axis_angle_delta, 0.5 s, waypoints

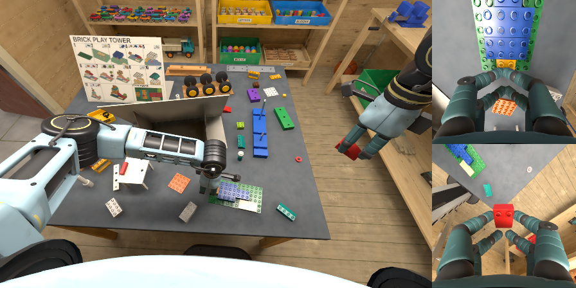R 361 -291 1132, -6 -6 -100, 71 -71 0, 27, tips 18 -22 131, 19 21 131, -19 10 128, -19 -10 128. L 360 44 842, 2 8 -100, -99 13 -1, 0, tips 18 3 128, 19 -6 127, -19 -2 128, -19 7 129. Base. Head 4 56. Camera 123 4 1466, 56 4 -83, 7 -100 0

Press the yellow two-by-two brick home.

right position: 0.0 0.0 0.0; gripper: 1.1; thumb: 0.0 0.8 -0.2; index: -0.1 -1.2 -0.3; middle: 0.0 0.0 0.0; ring: 0.0 0.0 0.0
left position: -0.3 0.0 2.8; rotation: 0.74 0.62 -0.26 0.7; gripper: 4.4; thumb: 0.0 2.8 0.3; index: 0.0 -2.5 0.4; middle: 0.0 -2.9 0.3; ring: 0.0 2.4 0.3
base: 0.0 0.0 0.0
